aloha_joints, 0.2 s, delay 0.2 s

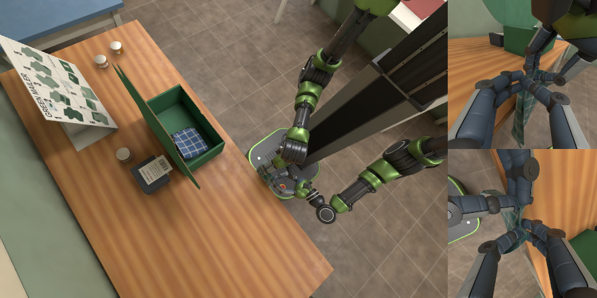R joints -32 -4 100 12 -107 46, 407 -41 63, 39 -8 -92, 90 -19 40, 0, tips 0 -5 147, 12 6 148, -12 6 148. L joints 4 -10 73 79 -96 -22, 407 16 74, 55 -82 -17, -83 -56 0, 0, tips 0 5 143, 12 -6 145, -12 -6 145. Torso joints 715. Base. Camera 765 -51 934, -28 -19 -94, -79 60 12
[0.064, -0.167, 1.267, 1.375, -1.671, -0.381, 0.00, 0.000, 0.005, 0.143, 0.012, -0.006, 0.145, -0.012, -0.006, 0.145, -0.552, -0.077, 1.745, 0.202, -1.869, 0.802, 0.00, 0.000, -0.005, 0.147, 0.012, 0.006, 0.148, -0.012, 0.006, 0.148, 0.715, 0.000, 0.000, 0.000]

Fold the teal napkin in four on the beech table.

[0.061, -0.079, 1.139, 1.371, -1.659, -0.419, 0.00, 0.000, 0.001, 0.142, 0.012, -0.003, 0.144, -0.012, -0.003, 0.144, -0.507, -0.015, 1.647, 0.210, -1.860, 0.755, 0.00, 0.000, 0.007, 0.141, 0.012, -0.005, 0.143, -0.012, -0.004, 0.144, 0.715, 0.000, 0.000, 0.000]
